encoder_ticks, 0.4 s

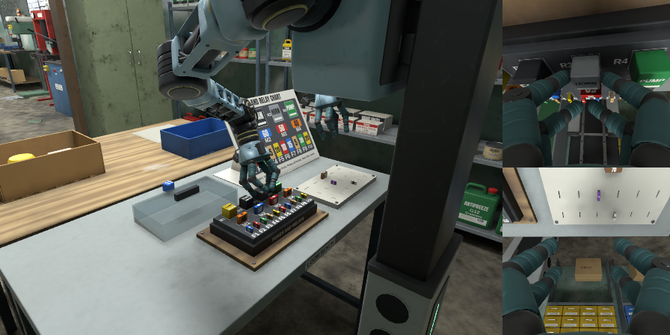R joints 63 84 -92 132 -96 84 -42, 242 -300 202, -35 1 -94, 0 -100 -1, 59, tips 19 -37 131, 19 38 131, -19 38 131, -19 -38 131. L joints 64 -1 -109 65 -80 81 -32, 292 -28 89, -52 11 -85, -16 -99 -3, 32, tips 18 23 130, 19 -24 131, -19 -11 127, -19 10 127. Torso joints 860. Base. Camera -220 600 491, 62 -69 -38, -74 -67 0
2760,3005,1003,3548,952,2998,1570,59,19,-37,131,19,38,131,-19,38,131,-19,-38,131,2771,2033,811,2793,1135,2968,1684,32,18,23,130,19,-24,131,-19,-11,127,-19,10,127,860,0,0,2048

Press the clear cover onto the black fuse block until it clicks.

2759,3004,1002,3548,951,2998,1571,59,19,-38,131,19,37,131,-19,38,131,-19,-38,131,2819,2098,835,2899,1145,2964,1765,34,19,25,131,19,-25,131,-19,-24,130,-19,24,130,860,0,0,2048
